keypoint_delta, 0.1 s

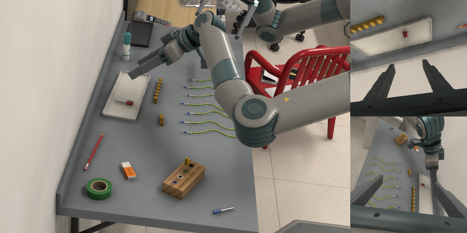R 211 690 1641, -36 60 -71, -91 -39 14, 128. L -18 801 1509, -70 68 21, -28 0 -96, 70. Camera 934, 6 53 84, 99 -11 0

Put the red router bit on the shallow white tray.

done
